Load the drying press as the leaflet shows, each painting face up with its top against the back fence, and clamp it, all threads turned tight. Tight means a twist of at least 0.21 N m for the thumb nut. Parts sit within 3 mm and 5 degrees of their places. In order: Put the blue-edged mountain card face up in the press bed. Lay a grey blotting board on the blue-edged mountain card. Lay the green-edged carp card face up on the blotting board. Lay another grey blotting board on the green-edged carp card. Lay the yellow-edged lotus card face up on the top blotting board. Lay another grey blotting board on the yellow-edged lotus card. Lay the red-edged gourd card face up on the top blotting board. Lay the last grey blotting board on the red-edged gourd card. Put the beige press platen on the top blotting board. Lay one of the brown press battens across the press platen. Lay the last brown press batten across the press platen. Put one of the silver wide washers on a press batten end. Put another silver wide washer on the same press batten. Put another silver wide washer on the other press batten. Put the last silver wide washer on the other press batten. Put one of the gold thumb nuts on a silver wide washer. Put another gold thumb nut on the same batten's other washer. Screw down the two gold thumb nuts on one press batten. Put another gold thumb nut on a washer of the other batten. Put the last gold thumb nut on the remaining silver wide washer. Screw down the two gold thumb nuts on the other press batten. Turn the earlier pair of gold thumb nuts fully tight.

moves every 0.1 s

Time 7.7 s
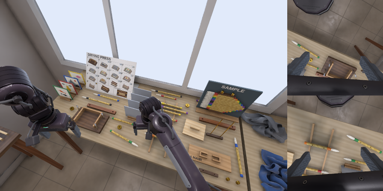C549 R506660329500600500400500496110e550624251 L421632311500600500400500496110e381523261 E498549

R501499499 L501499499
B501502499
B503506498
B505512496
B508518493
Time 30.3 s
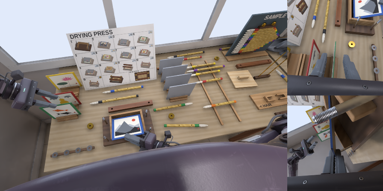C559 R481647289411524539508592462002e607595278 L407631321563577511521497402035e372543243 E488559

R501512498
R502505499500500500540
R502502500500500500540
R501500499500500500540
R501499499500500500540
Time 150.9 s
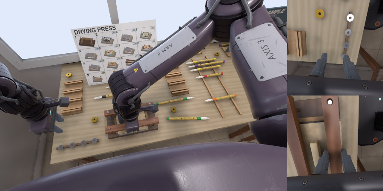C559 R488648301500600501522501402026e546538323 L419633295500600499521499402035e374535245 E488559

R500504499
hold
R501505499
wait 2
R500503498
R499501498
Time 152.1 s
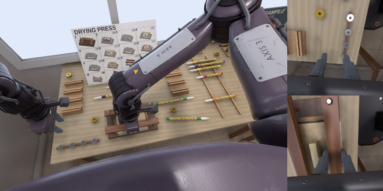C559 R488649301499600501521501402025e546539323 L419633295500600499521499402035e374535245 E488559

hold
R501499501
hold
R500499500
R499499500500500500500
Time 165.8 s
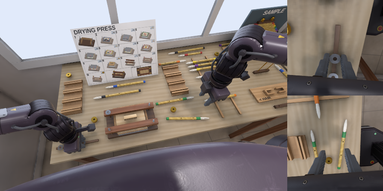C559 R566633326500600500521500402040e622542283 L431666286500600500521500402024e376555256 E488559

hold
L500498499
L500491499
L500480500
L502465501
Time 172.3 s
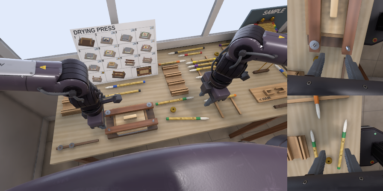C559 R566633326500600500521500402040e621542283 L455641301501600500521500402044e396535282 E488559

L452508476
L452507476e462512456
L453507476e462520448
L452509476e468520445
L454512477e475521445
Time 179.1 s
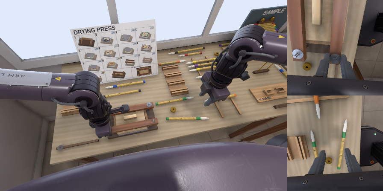C559 R566633326500600500521500402040e621541283 L463646296499600500521500402023e398545285 E488559

L499504498500500500515
hold
hold
hold
hold
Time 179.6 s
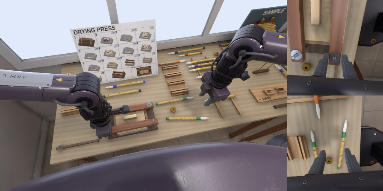C559 R566633326500600500521500402040e621541283 L463648296499600500521500402036e399546285 E488559

hold
L499498499
L499489499
L498481499500500500506
L490486497
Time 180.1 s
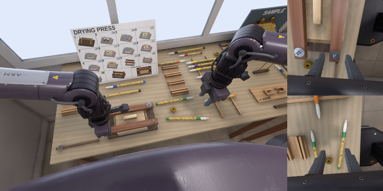C559 R566633326500600500521500402040e621541283 L463643296499600500521500402044e398543285 E488559

L480496494500500499500
L466504490
L454508487
L450510486e466500457
L449510485
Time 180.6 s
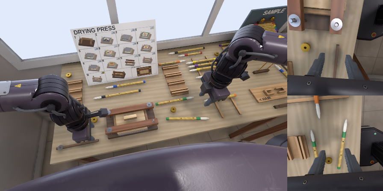C559 R566633326500600500522500402040e622542283 L444645291500600500521500402044e382543267 E488559

L449509485
L450510485e476511443
L449510486e481513442
L450509486e488511445
L457507488e494508455
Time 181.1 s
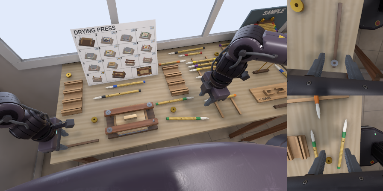C559 R566633326500600500521500402040e622542284 L416651283501600500521500402044e370548235 E488559

L467506490
L481503494
L492501498
hold
hold
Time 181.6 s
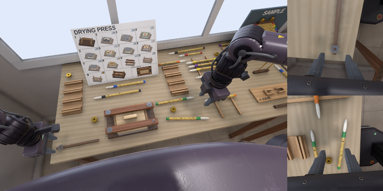C559 R566633326500600500521500402040e622541284 L406653281500600500521500402044e370550225 E488559

hold
hold
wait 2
L501499500
hold
hold
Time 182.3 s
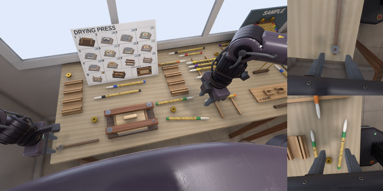C559 R566633326500600500521500402040e622541284 L406653281500600500521500402044e370549226 E488559

hold
L501507499
L501515499
L500524499
L500528499
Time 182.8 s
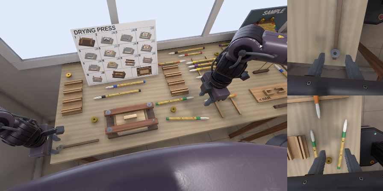C559 R566633326500600500521500402040e622541284 L406661281500600500521500402044e370551229 E488559

L500523499
L500514499
L500506498500499500500
hold
hold
L500500499500500500460
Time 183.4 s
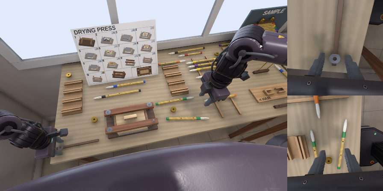C559 R566633326500600500521500402040e622542284 L406666281500600500522500402044e370552233 E488559

L500500499500500500460
L500499499500500500460
hold
L501499499501500500471
L501500499
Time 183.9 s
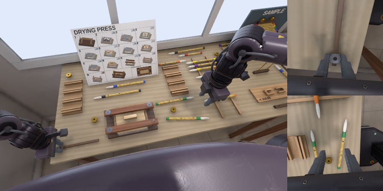C559 R566633326500600500521500402040e622541284 L406666281500600500522500402023e370552232 E488559

L500498499
R504500500 L500490500
R508500501 L501481500
R506499500 L507469501
L516462503
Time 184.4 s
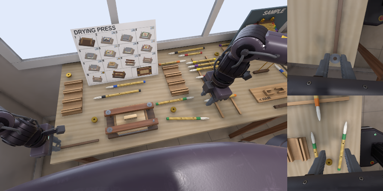C559 R568633326500600500521500402040e622542282 L409656281500600501522501402023e370551229 E488559

L529469506
R501500499 L542480509
L549487511
L551489512
L552490512
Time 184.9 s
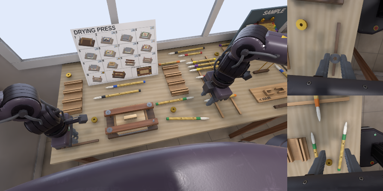C559 R568633326500600500521500402040e622542282 L433646287500600500522500402023e373550249 E488559

L552490511e526497559
L552489511e534489559
L551489511e538487553
L551490511e545483550
L551490511e547487543
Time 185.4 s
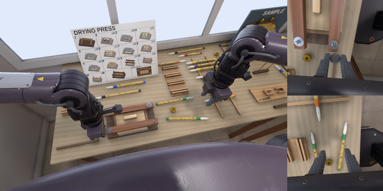C559 R568633326500600500521500402040e622542282 L461641294500600500522500402023e392544280 E488559

L551489511e548487536
L550489511e550485530
L550489511e550486525
L551490510e552484519
L551489511e552487514
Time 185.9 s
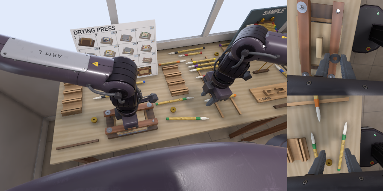C559 R568633326500600500522500402040e622542282 L490635301500600500522500402023e421535296 E488559

L549490511
L545497510
L538505509
L525506505
L512504502
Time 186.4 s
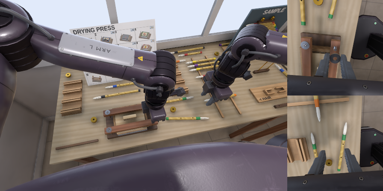C559 R567633326500600500521500402040e621542282 L510635306500600500522500402023e442536300 E488559

L504502500
hold
hold
hold
hold
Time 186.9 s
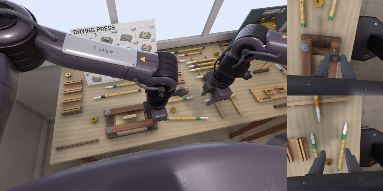C559 R568633326500600500522500402040e622542282 L511635306500600500522500402023e443537300 E488559

R499499499
L498499499
hold
hold
hold
L499505499
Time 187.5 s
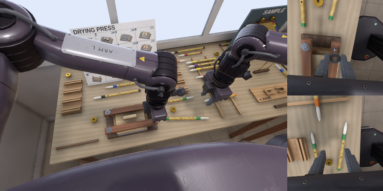C559 R567633326500600500522500402040e622542282 L511635306500600500522500402023e443537300 E488559

L499512499
L499517498
L499519498
L499516499
L499511499
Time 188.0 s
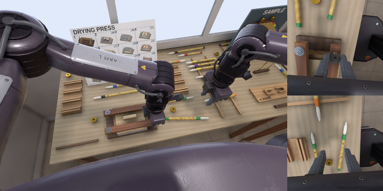C559 R567633326500600500521500402040e622542282 L510644306500600500522500402023e444542301 E488559

L499506499
L499503499
hold
hold
hold
L499501499
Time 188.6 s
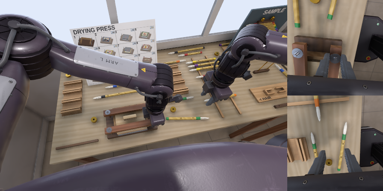C559 R567633326500600500521500402040e622542282 L510646306500600500522500402023e445543301 E488559

L499503499500500500515
L499503498
hold
hold
hold
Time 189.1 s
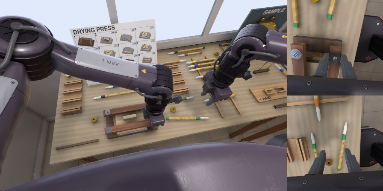C559 R567633326500600500521500402040e622542282 L510647306500600500522500402033e445544301 E488559

hold
R500498500500499500509 L499495499500500500511
R502496505500493500500 L494476500500496500500
R505493512500484500500 L487459500500491500500
R509487524500470500500 L473465501500481500500e471480496
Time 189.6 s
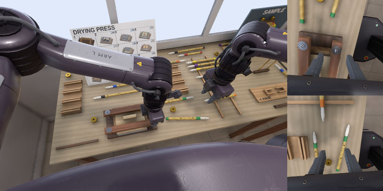C559 R569631329500600500533500406045e621542282 L508638306500600500528500404049e440539300 E488559

R513482535500458500500 L459481502499470500500e463483494
R515480541500452500500 L451496503499463500500e457493492
R516480543500449500500 L447504504500461500500e454502489
R517479542501448500500 L447507503500460500500
R517478542501448500500 L447506503500460500500
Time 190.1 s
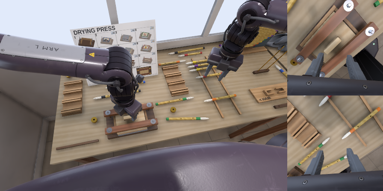C559 R578621352500600499595500468049e615535291 L482636308500600500583499444049e415536294 E488559

R517478542501448500500 L447506502500460500500
R517479542501448500500e472481526 L446507502500460500500
R517479542501448499500 L446507503500460501500
R516478542501450499500 L447506504500460501500e467504473
R514482535500457500500 L447506504500460500500
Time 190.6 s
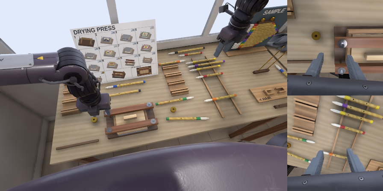C559 R587610376500600499579500561049e601525304 L452639310500600500598500519049e392541279 E488559

R511486527501466500500 L447507503500460500500
R507492514501480500500 L447507502500460500500
R503496504501492499500 L447506503500460500500
R501498499500498499500 L447506503500460501500
L447506503500461501500
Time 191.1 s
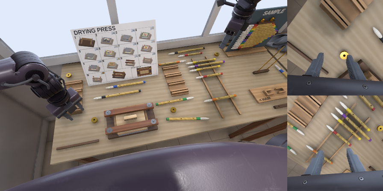C559 R591606384500600500554500584049e592524310 L423644313501600500556500583049e378545261 E488559

R500500499500500500500 L447507504500461500500e490504479
L447507504500460500500e491502482
L447506504500460501500e493504486
L449507503500461501500e495505491
L455514503501466500500e498509495
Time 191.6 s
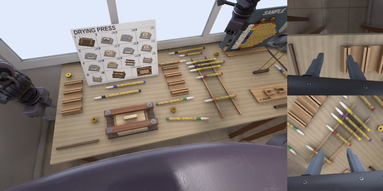C559 R591606384500600500554500584049e592524310 L393647315500600500482500598049e374547250 E488559

L463519502501472500500e500511500
L477514501500482501500
L491506500500492501500
L498501500
hold
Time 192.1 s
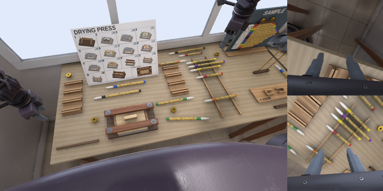C559 R591606384500600500554500584049e592524310 L382654316500600500454500589049e374550249 E488559

hold
hold
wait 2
L501499499
R501500497 L502499499
hold
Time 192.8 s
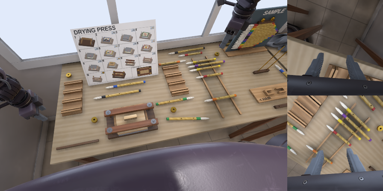C559 R591606384500600500554500584049e592524310 L382654316500600500454500589049e374550250 E488559

R500499498
hold
hold
B500498501
B501491504
B501481509
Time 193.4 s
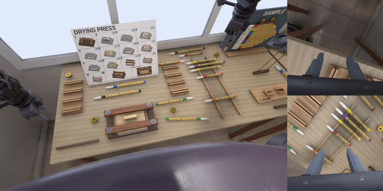C559 R591606384500600500554500584049e593524310 L383654316500600500454500589049e375550250 E488559

B502471513
B503462517
B504454520
B505448523
B505443525
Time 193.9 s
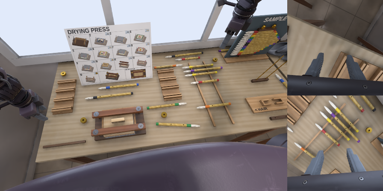C559 R591606384500600500554500584049e592524310 L383653316500600500454500589049e374550250 E488559

B505440526
B505439527
B506439527
B506441526
B505444525
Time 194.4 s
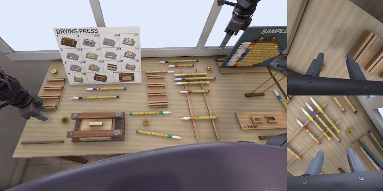C559 R591606384500600500554500584049e592524310 L382653316500600500454500589049e373550250 E488559

B504450523
B504457520
B503464516
B502473512
B501482508
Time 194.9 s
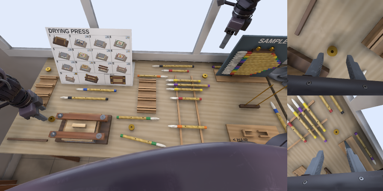C559 R590606384500600499554500584049e591523310 L382653316500600500454500589049e373550249 E488559

hold
hold
hold
hold
hold
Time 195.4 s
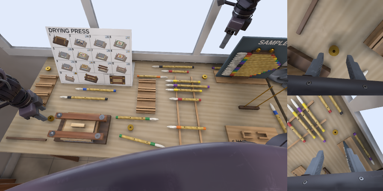C559 R591606384500600500554500584049e593524310 L383654316500600500454500589049e374550250 E488559

hold
hold
hold
hold
R499508498 L500507498
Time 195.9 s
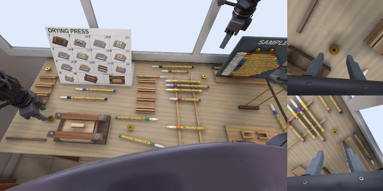C559 R591606384500600500554500584049e592524310 L382654316500600500454500589049e374550250 E488559

R500520498 L500515498
R501535498 L501523498
R501546498e503529507 L501528498500499500500
R501552498e503536507 L501523498
R501553498e500536507 L500514499
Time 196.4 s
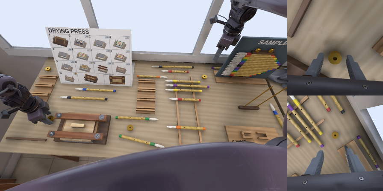C559 R591627384500600499554500584049e594535312 L383666315500600500454500589049e375555253 E488559

R500552497e495535508 L500506498
R500552498e490535509
R499551498e487536507 L500499499e502500503
R500549498501500500500e484533506
R500543498
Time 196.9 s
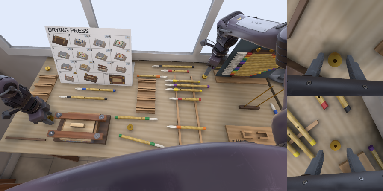C559 R591656384500600500554500584049e590554315 L383667315500600500454500589049e376555254 E488559

R500536498
R500521498
R500508498501500500460 L500499499500500500460
R500500499501500500460 L500499499500500500460
R500499498500500500460 L500499499500500500460
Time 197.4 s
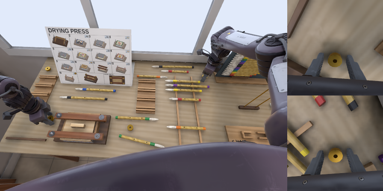C559 R591667383500600500554500584049e586561316 L383667315500600500454500589044e376555254 E488559

L500499499500500500460
L500499499500500500471
R500499498500500500465
hold
hold
R500496498 L501498499
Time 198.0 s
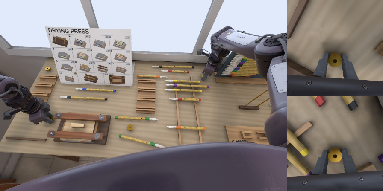C559 R591667383500600500554500584029e586561316 L383667315500600500454500589029e376555254 E488559

R500485498 L501490499
R498474497500499500500 L500479499
R491473492500495500500 L500464498
R483478486500490500500 L502453498500499500500
R472483479500484500500 L511453499500496500500
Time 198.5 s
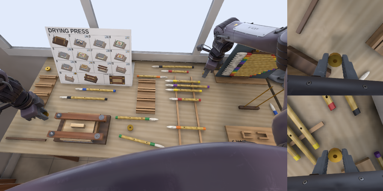C559 R587657381500600500547500588029e593552313 L383653315500600500453500588029e373550248 E488559

R462486473500478500500 L522461500500491500500
R457487471500476500500 L536475500500486500500
R457488471499476501500 L547487500500481499500
R456488470499475501500 L552493500500479499500
R456488470500475500500 L553494499499478500500e509498526
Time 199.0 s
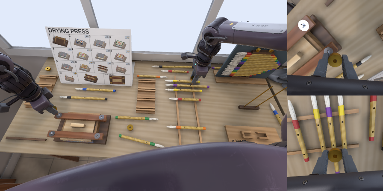C559 R564650365500600500503500600029e600545310 L404640316500600501430500571029e374548251 E488559

R456488470500475500500 L554493500500478500500e512494529
R457488470499475500500e494494505 L554493500500478500500e516488532
R457487470499475500500e487493508 L554494499500478499500e519487534
R457487471500476500500e483491510 L553494500500478499500e523488535
R457487471500476500500e481491511 L553494499500477500500e527488536
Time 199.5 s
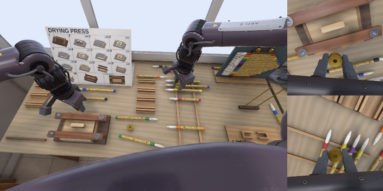C559 R540643349500600501456500590029e595540312 L434637316500600500407500536029e383542269 E488559

R456488470499475501500e477492512 L552494499500478500500e530487535
R456488470499475501500 L548494499500480500500e529491530
R456487470500475500500 L541494499500483499500e526498524
R457488471500476500500 L527496499500488499500
R460489473500478500500 L512498499500494499500
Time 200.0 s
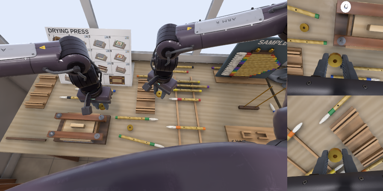C559 R515637333500600500419500559029e580535319 L457635316500600500400500503029e397539283 E488559

R469491479500483500500 L503499499
R480493485500489500500
R491497492500495501500
R498499498
hold
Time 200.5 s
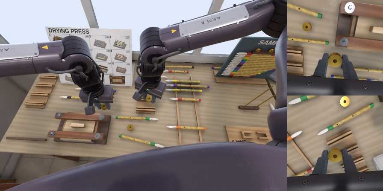C559 R506634326500600500410500543029e573534321 L458634316500600500400500501029e398539284 E488559

hold
hold
L500499499
R501499499
hold
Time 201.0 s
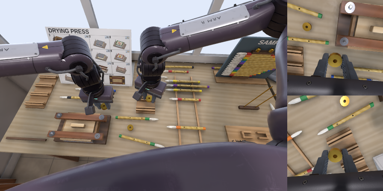C559 R506634326499600500410499543029e573534321 L458634316500600500400500502029e398539284 E488559

R501499500
hold
hold
hold
B500502499
B499510496
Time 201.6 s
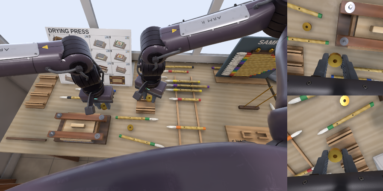C559 R506634327499600500410499543029e573534321 L458634316500600500400500502029e397539284 E488559

B499520491
L497500498501499500500 B498530486
L496500498 B498539483
B497547480
B497553477
